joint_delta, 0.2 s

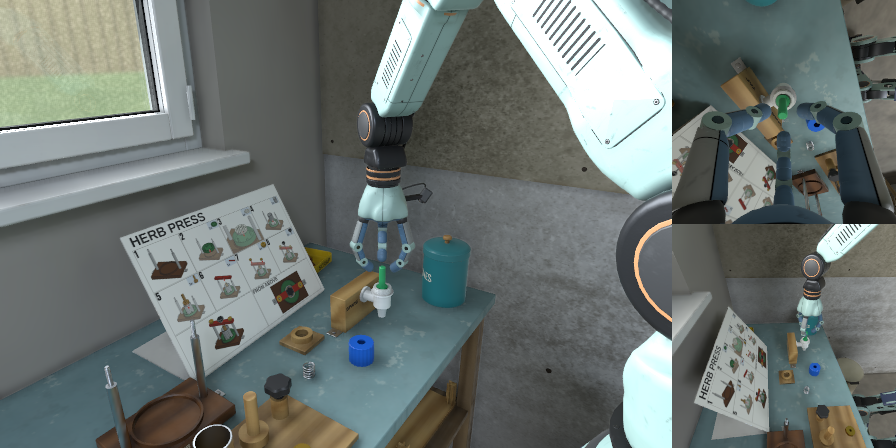R joints 19 28 102 5 40 -154, 446 -161 138, 0 0 -100, -66 75 1, 35, tips 0 -26 146, 22 13 147, -23 13 147. Torso joints 200. Base. Camera -55 407 495, 69 -63 -35, -68 -74 -2

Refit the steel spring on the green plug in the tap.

R479479513494506539501t500500500i500500500m500500500
